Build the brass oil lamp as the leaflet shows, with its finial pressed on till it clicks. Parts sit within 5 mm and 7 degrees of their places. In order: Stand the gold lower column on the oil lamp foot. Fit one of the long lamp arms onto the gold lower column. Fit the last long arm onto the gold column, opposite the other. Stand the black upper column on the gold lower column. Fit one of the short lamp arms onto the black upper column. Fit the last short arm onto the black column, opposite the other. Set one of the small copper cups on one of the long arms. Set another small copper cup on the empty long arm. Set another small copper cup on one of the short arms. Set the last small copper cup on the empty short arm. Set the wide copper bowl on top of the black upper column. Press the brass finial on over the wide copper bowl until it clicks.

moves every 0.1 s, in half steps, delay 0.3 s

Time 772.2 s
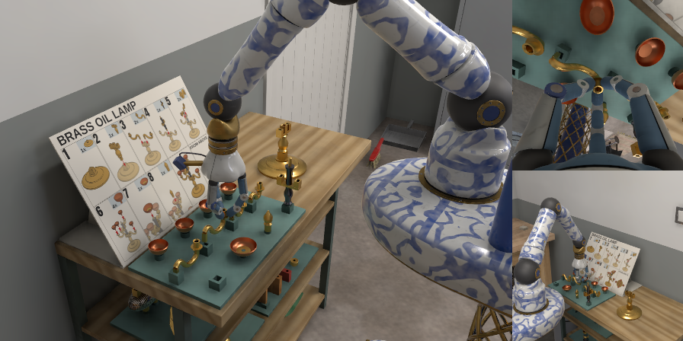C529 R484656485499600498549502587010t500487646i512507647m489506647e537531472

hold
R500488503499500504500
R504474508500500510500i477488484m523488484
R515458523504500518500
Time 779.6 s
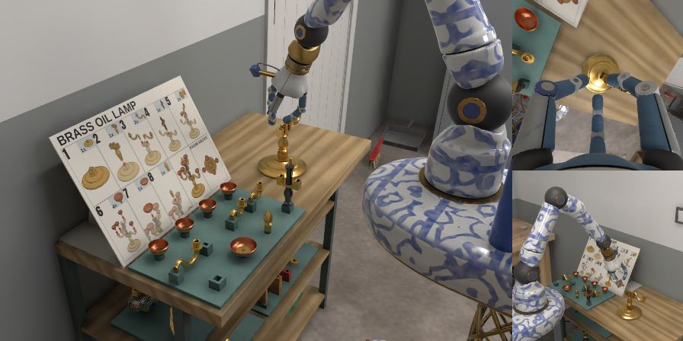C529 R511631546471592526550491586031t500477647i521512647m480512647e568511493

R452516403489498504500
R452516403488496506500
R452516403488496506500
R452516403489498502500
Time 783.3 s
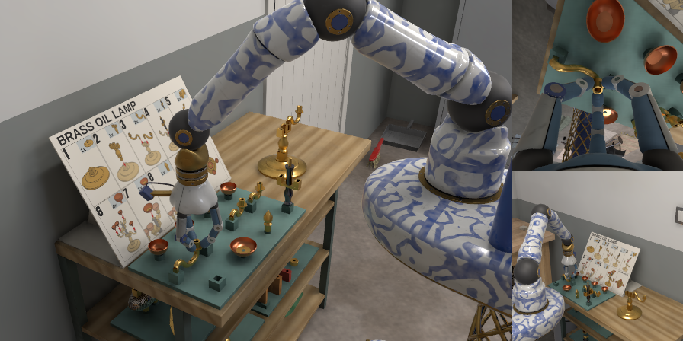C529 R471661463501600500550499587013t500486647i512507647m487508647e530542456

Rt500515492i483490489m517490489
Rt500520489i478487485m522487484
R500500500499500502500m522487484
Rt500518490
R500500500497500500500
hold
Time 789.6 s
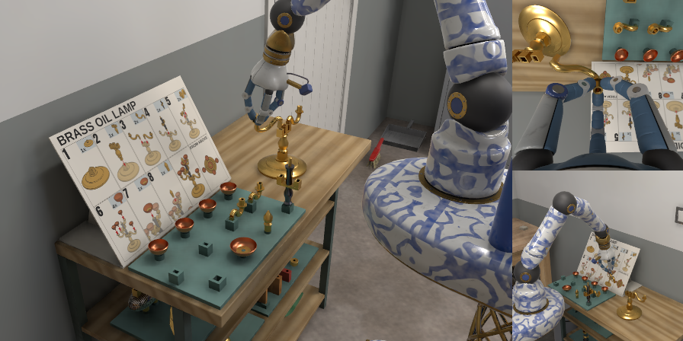C529 R504623537480598508421489440010t500488646i511507646m488508647e580515512

R514514538491466488500
R511520528491472488500
R506524519492478491500i477491484m525486481
R501520508494484495500
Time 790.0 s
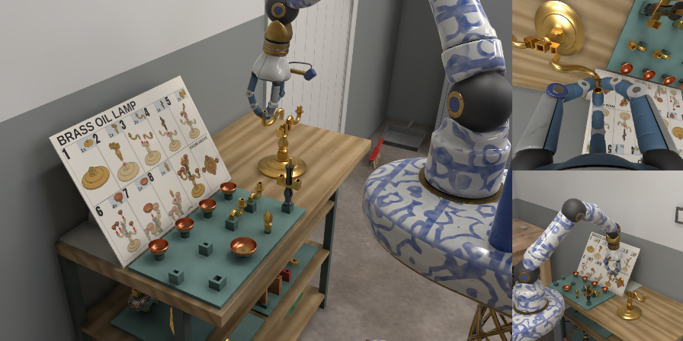C529 R508625547491600497440492421010t500488646i511507646m488508647e580522522

R500514503495490496500
hold
hold
hold
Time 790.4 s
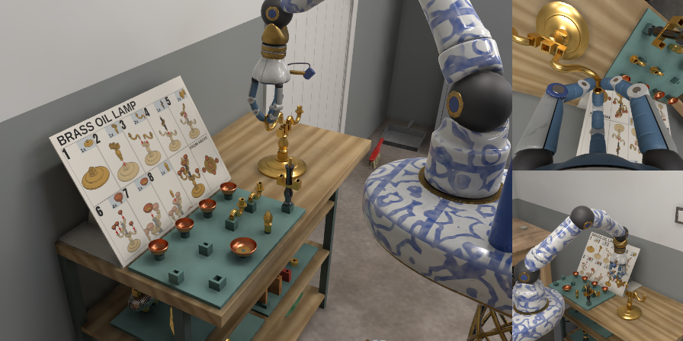C529 R508629548495600492448491415010t500488646i511507646m488508647e579528528

hold
R502504501502498501500
R504508501502496501500
R504510501
R502508501502498501500
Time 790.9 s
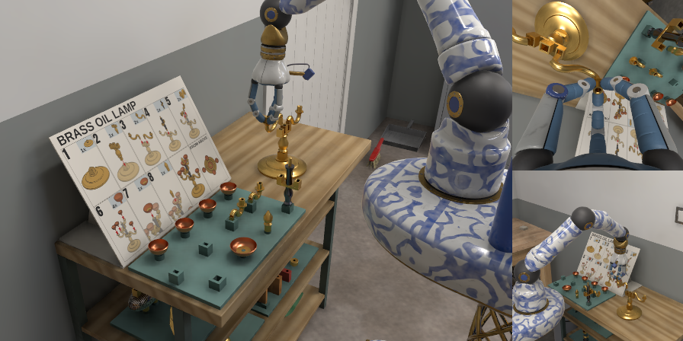C529 R508629548495600492449491415010t500488646i511507646m488508647e579528528

R500510500
R500510500
R500510500t499514493
R500510500
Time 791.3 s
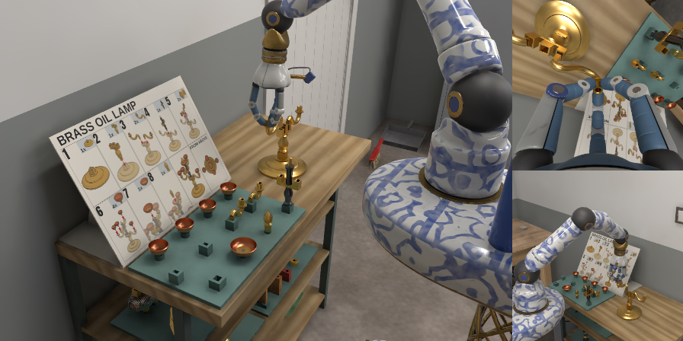C529 R509632548495600493450491414010t500488646i511507646m488508647e579529529

R500510500
R500510500
R500510500t499514493i478491486m526486480
R501508498t499515492i481491488
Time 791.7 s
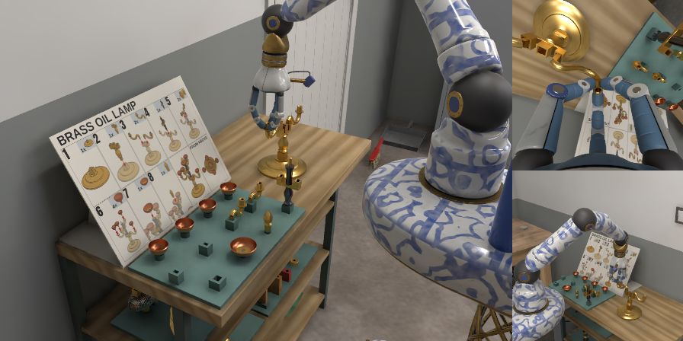C529 R509634548495600493450491414009t500488647i509507645m488508647e578530530

R500506500
R500506500
R500506500
R500506500t499515492i481489488
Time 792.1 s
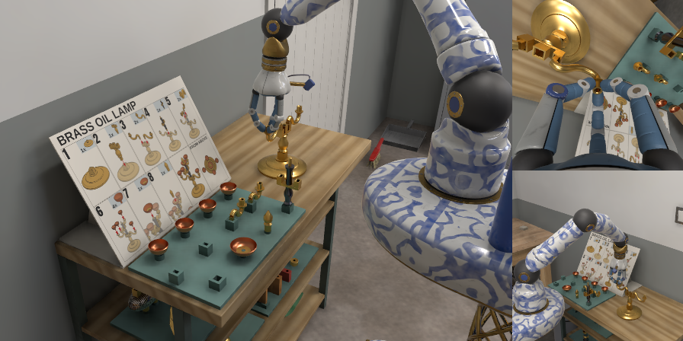C529 R509636548495600493450491414009t500488646i509508645m488508647e577530530

hold
hold
R500498500
hold
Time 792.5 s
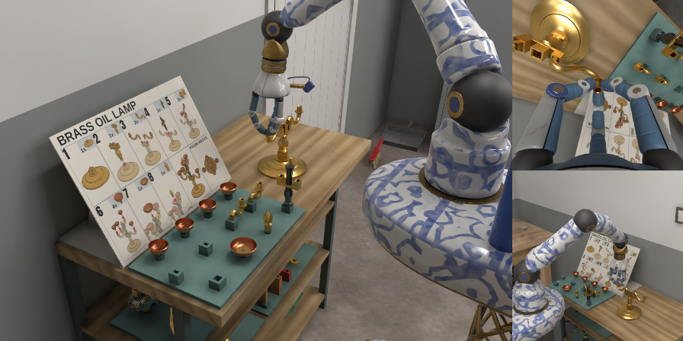C529 R509637548495600493450491414009t500488646i509508646m489508646e577531530

Rt499514493i481488487m524485481
hold
Rt499515493i481487487
Rt499515493
Rt499508496i490494494m513492491
Rt500500499i499500500m501500500
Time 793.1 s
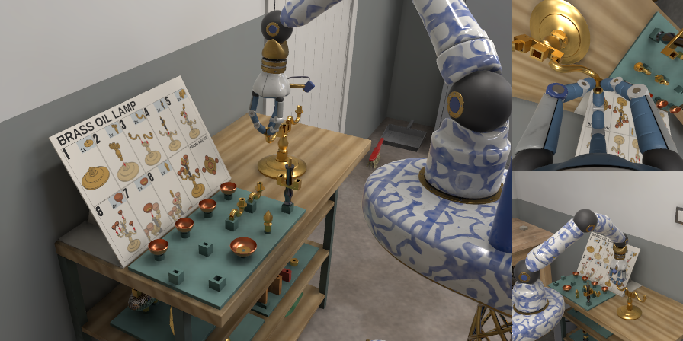C529 R509637548495600493450491414009t500488647i510507646m489508646e577531530

Rt500499500i501501500m499500500
Rt500499500i501501500m499501500
Rt500498499i501501499m499501499
Rt500497499i502501499m498501499
R502494501t500491500i508504500m492504500
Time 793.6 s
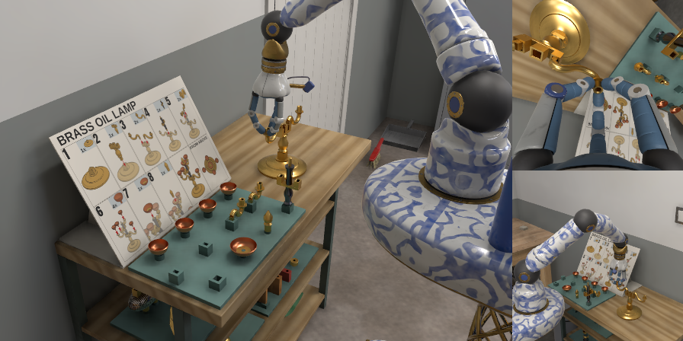C529 R509637548495600493450491414013t500486647i511509646m487509647e577531530

R502482501t500489501i511505501m490505501
R502476501502504501500i509503501m492503501
R501476498505508504500m496501500
R503480492511514508500
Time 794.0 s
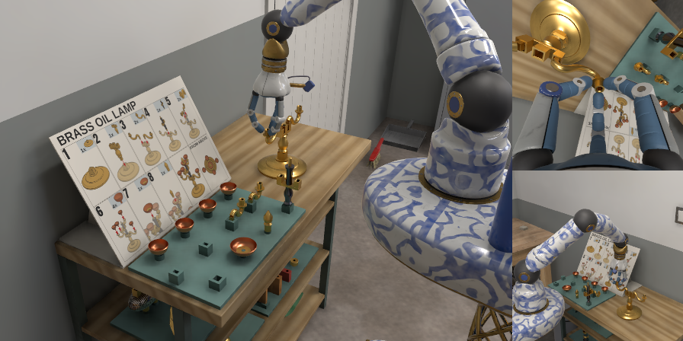C529 R509635548495600493450491414028t500478647i518512646m481512646e578530530

R506482485515520513500
R509486477515526516500
R509490474515528516500
R507494473514530518500
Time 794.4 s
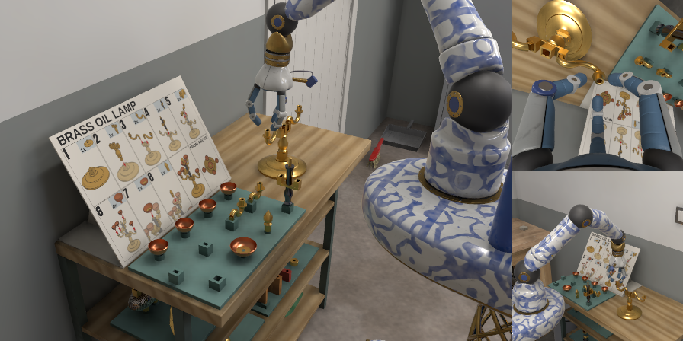C529 R509631547488599501442494419036t500474647i523513647m477513646e580523523

R509496472511530518500
R510496473507530518500
R509498472504532518500
R509498472500532517500
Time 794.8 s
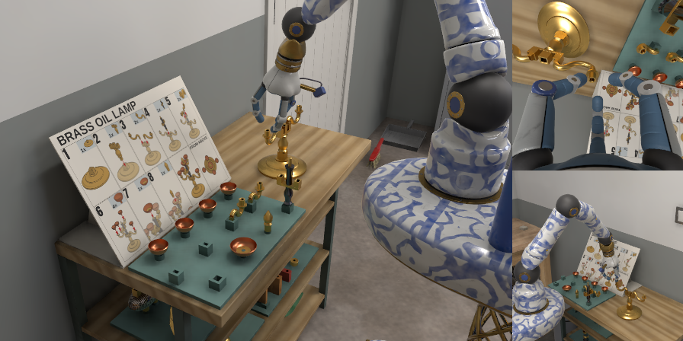C529 R511629541476596517424492435037t500474647i523513647m477513646e581514510

R509498472495532516500
R510500473491534513500
R509500472488534509500
R507500473487534508500
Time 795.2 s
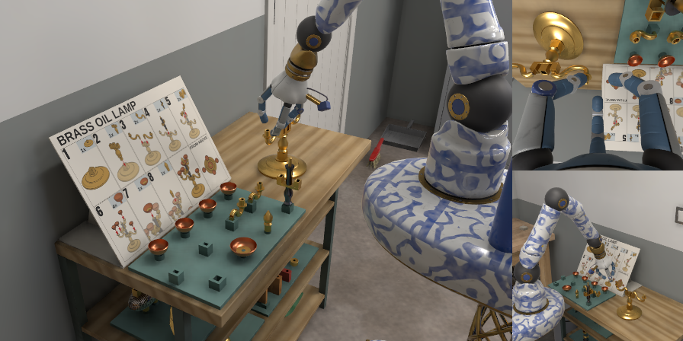C529 R513629536469592522414482452037t500474647i523513647m477513646e580509500

R507498473485534507500
R507500473485534507500
R507500473485532507500
R507500473485532507500
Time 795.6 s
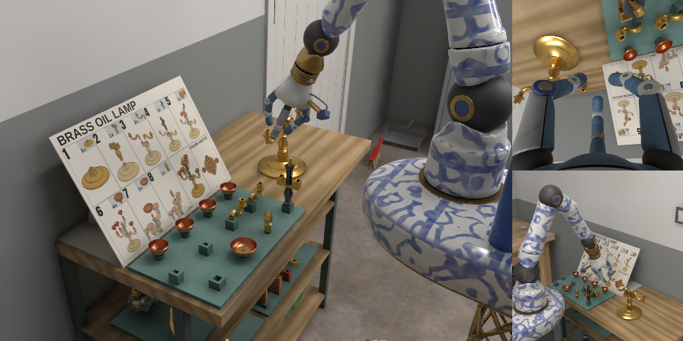C529 R515629530469593521406473478037t500474647i523513647m477513646e580507494

R509500474485534507500
R507498473483534503500
R507498473482532497500
R506500475480530493500
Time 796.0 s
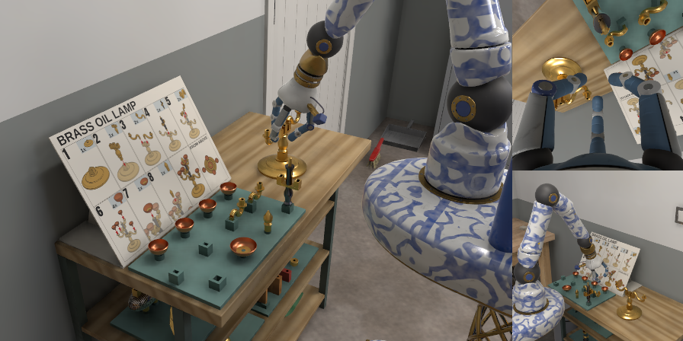C529 R516629524469593519406468505037t500474647i523513647m477513646e581506491

R506500475480530490500
R505500476481530489500
R506502475482530487500
R505504476483528485500
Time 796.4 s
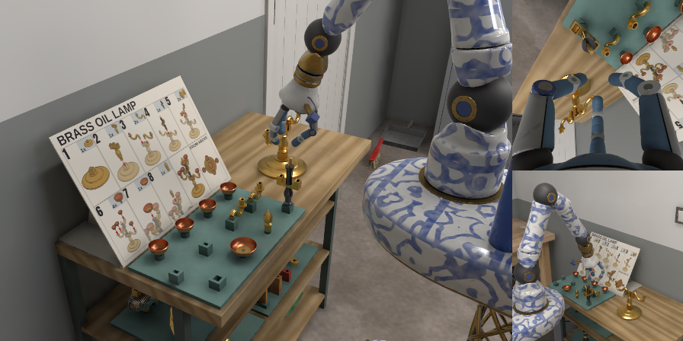C529 R518628518477597513409474532037t500474647i523513647m477513646e581506490

R505506476485528484500
R504510481487524483500
R503512485490520483500
R502512491492516487500
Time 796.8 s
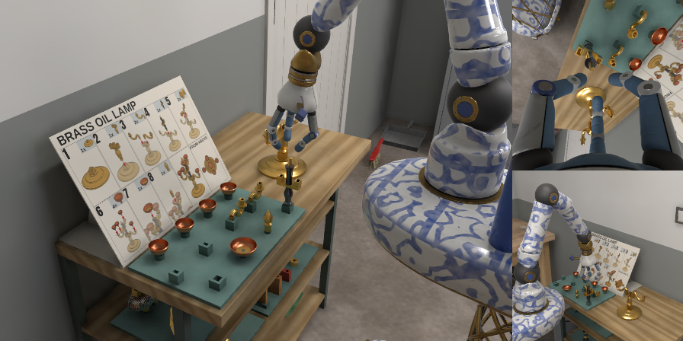C529 R520629513490599504416489554037t500474647i523513647m477513646e578507491

R500510497496510492500
R501506498498504496500
hold
hold
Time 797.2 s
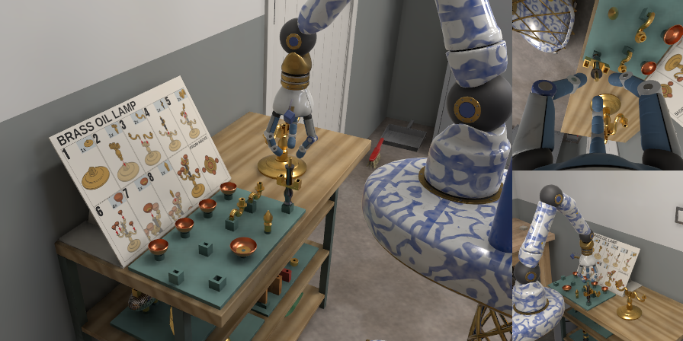C529 R520632510500600499423501564037t500474647i523513647m477513646e573509493

hold
R500506500t500504500i496498500m504498500
R500516500t500505498i495497498m504497498
R500532500t500503500i499499500m501499500
R500544500t500503499i498498499m502499499
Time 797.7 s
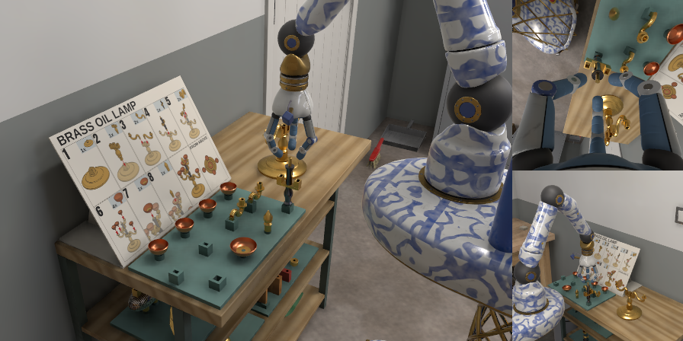C529 R521633510500600499423501564035t500475647i522513647m478513646e572509494

R500546500503500500500t500507498i492495497m508495497
R500540500t500501500i500500501m500500501
R501528498t500504498i495497498m505497498
R501518498t500496501i504502502m497502502
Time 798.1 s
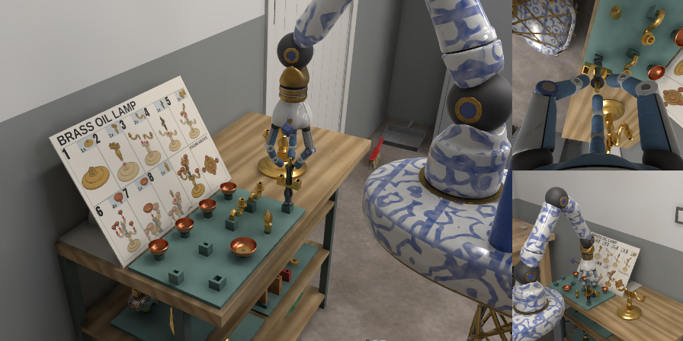C529 R520642510501600500423501564021t500482645i516509645m484509644e567513497

R500508500i503502501
Rt500496502
Ri501501501
hold
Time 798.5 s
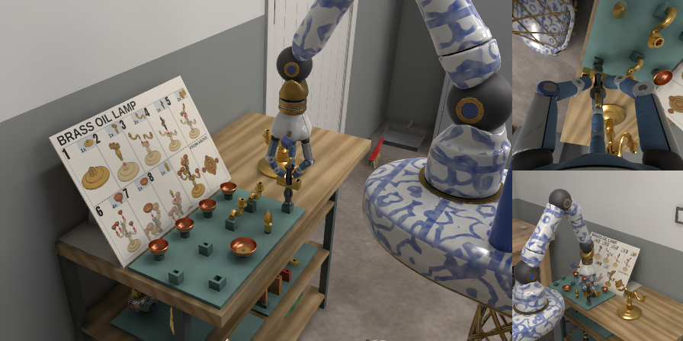C529 R521646510501600500423500564025t500479646i518510646m482510646e564515498

hold
hold
hold
Rt500504500i497498500m502499500
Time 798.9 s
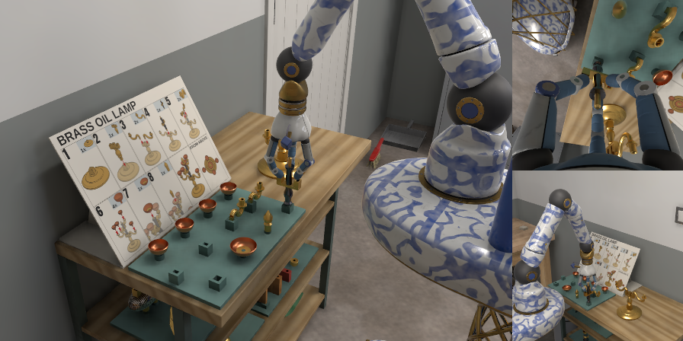C529 R520645510501600500423500564028t500478647i519511647m481511646e564515498

Rt500505500i495497500m504498500
Rt500505500
Rt500505500i495497500m504498500
Rt500505500i495497500m504498500
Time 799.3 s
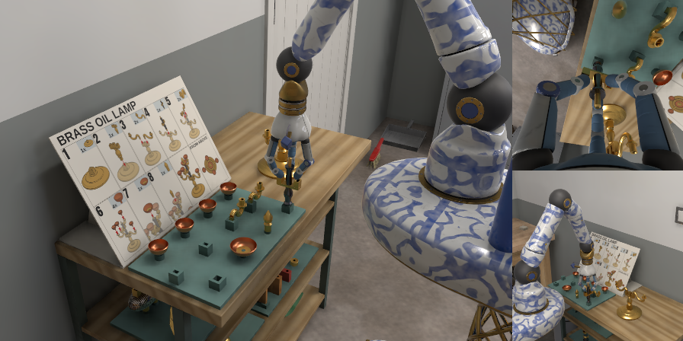C529 R520645510501600500423500564023t500481647i517510647m483510646e564515498

Rt500505500i495497500m504498500
Rt500506500i495497500m504497500
Rt500502499i497498498m502499499
Rt500507496i490494494m508495495
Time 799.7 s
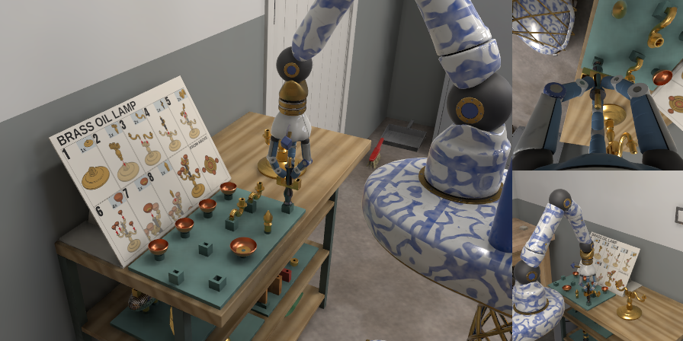C529 R520645510501600500423500564013t500486647i512507647m487508647e564515498

Rt500512493i484491489m515491490
R500498500t500514492i482489488m518490489
R500486500
R500472500m517490490
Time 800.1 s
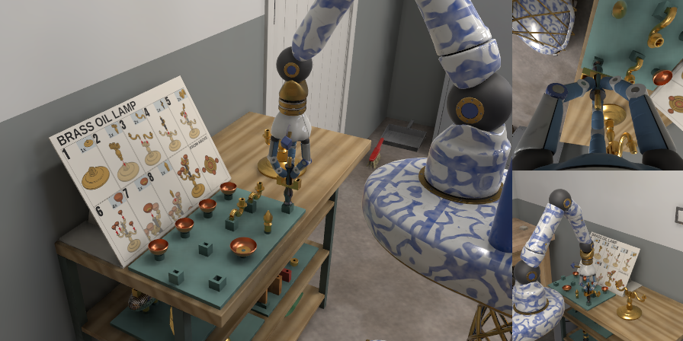C529 R520646510501600500423500564010t500488647i511506647m488507646e564515498

R502460501501500506500m516490490
R499450504504500511500
R490440517510500520500
R479436529515500526500
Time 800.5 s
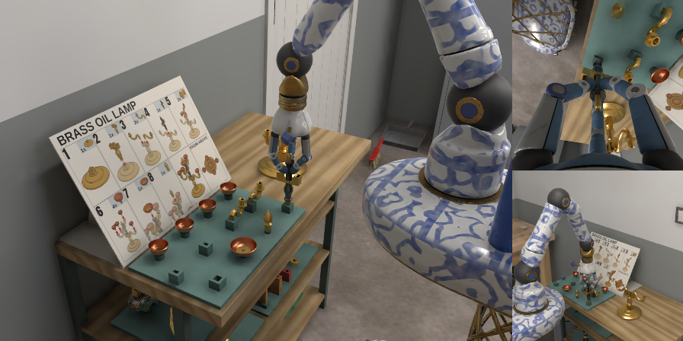C529 R520641510499600501423499564009t500488646i511506647m488507646e567512496

R470440545517500530500
R462448559520500530500
R458456571520500527500
R460456582517502520500
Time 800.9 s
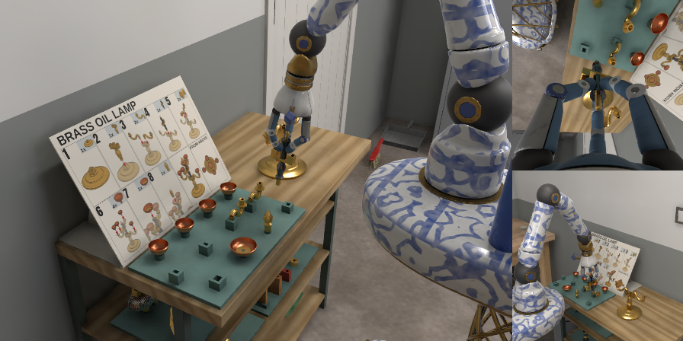C529 R515627519478597512426476562009t500488646i511506647m488507646e578506489

R471456590513502512500
R484454595510502503500
R506454596506502495500
R524454595501500488500
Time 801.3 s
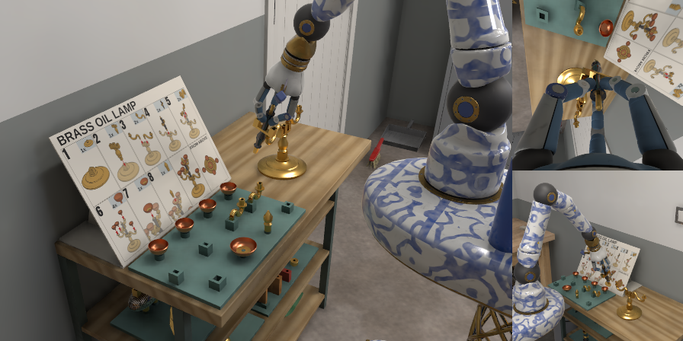C529 R506617537467592523430460559009t500488646i511506647m488507646e580506491

R535460588491500481500e507514545
R539468578485502474500
R539484568479502472500
R534500558477500473500
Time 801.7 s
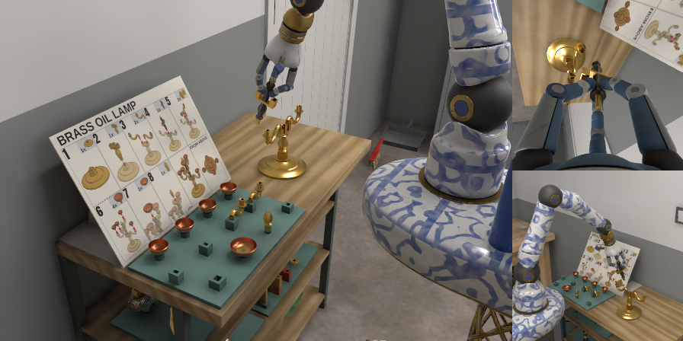C529 R511609554475594522427467560009t500488646i510506647m488507646e581508498

R525518541479500477500
R515528523483500483500
R506524509488500489500
R502514504492500494500
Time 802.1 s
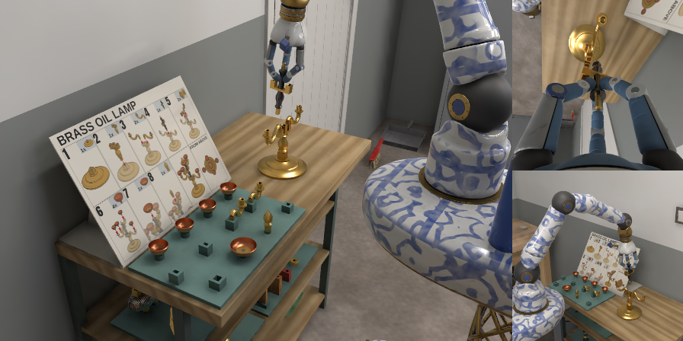C529 R518609566494600506423492563009t500488646i510506647m488507646e577515511

R500506500
hold
hold
hold
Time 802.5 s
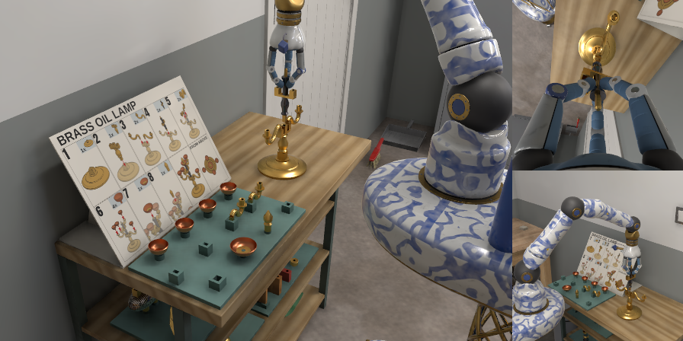C529 R519613568500600499423500564009t500488646i510506647m488507646e574520516

hold
R501502498502496501500
R501506498503494502500
R501506498
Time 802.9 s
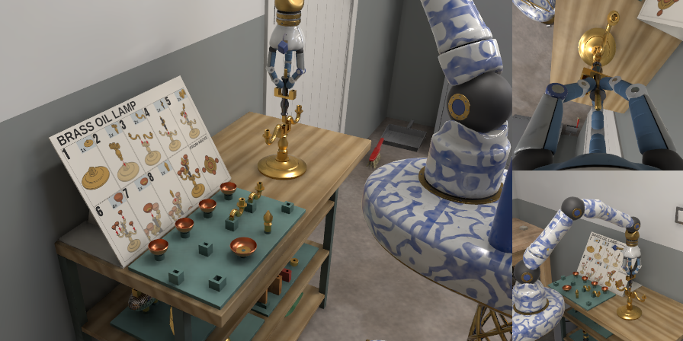C529 R519613568499600499423500563009t500488646i510506647m488507646e574520516

R500506500502498501500
R500508500
R501508498500498500500
R501508498
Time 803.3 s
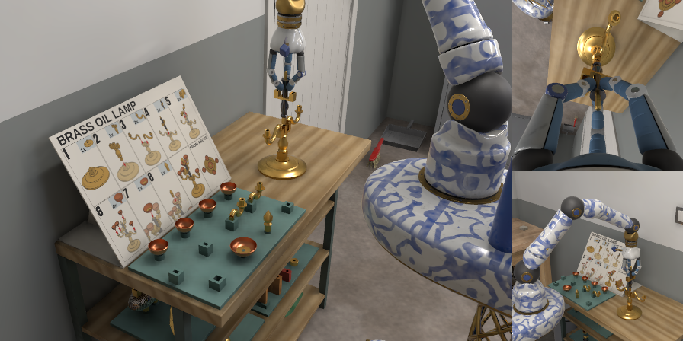C529 R519615568498600501421498561009t500488646i510506647m488507646e574519516

R500510500
R500510500
R500510500
R500508500
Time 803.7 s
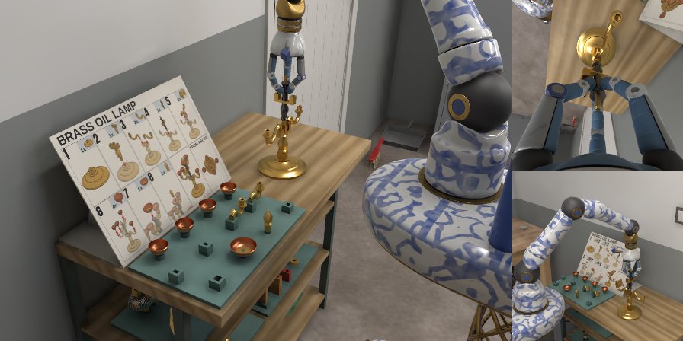C529 R519618567498600501420498561009t500488646i510506647m488507646e574520516

R500506500
R500504500i482490488m517491489
R500504500
R500504500
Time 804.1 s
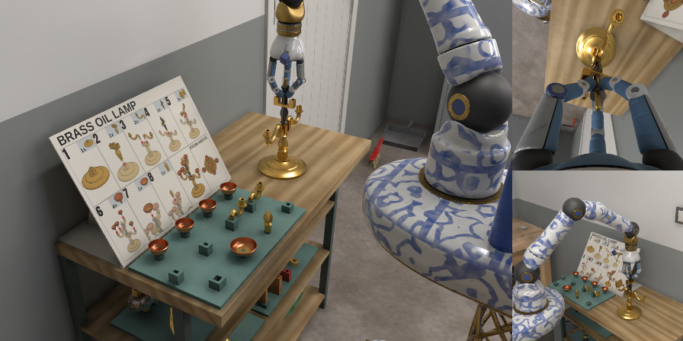C529 R519620568498600501420498561009t500488646i510506647m488507646e573521517

R501504498
R501502498
R500498500
hold
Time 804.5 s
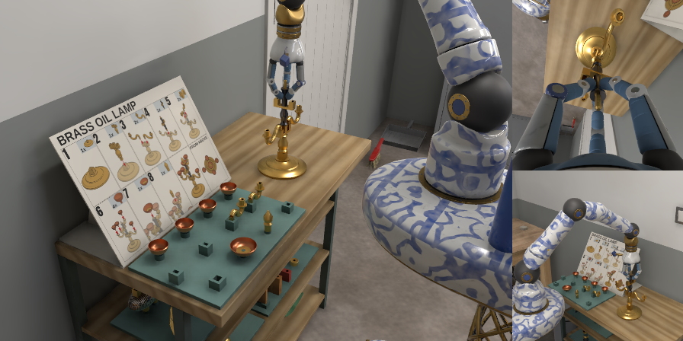C529 R519621567498600501420498561009t500488646i510506646m488507646e573521517

hold
hold
hold
hold
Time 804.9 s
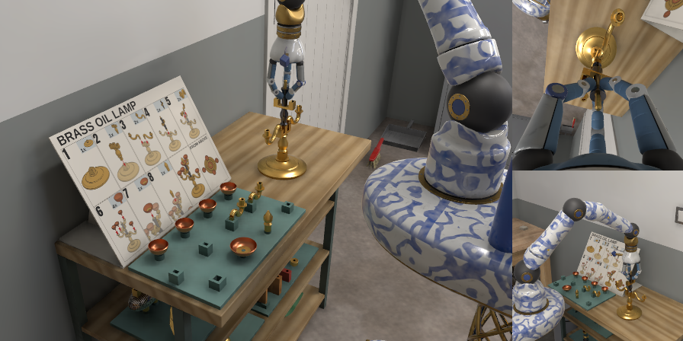C529 R519621567498600501420498561009t500488646i510506646m488507646e573521517

Rt500511494i484491490m516492491
R500500500500502500500t500505497i493496496m507496496
Rt500499500i501500500m499500500
Ri501501500m499501500
Rt500499500i501501500m499501500
R500498500t500498500i501501500m499501500
R501488498t500496500i503502500m497502500
R501472498t500491500i508504500m493504500
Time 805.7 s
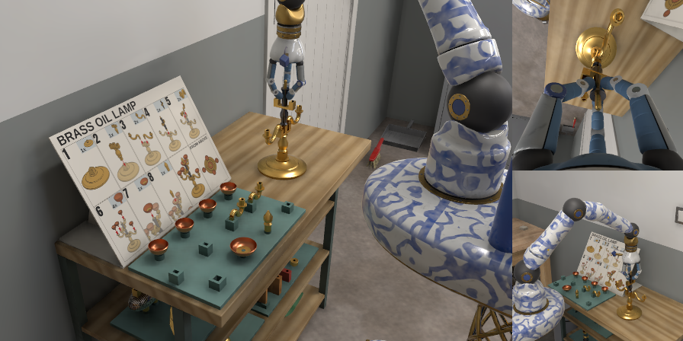C529 R519621567498600501421498561013t500486646i512507647m486508646e573521517

R501450498m494503500
R501438498
R501442498505504504500
R501456496510510507500
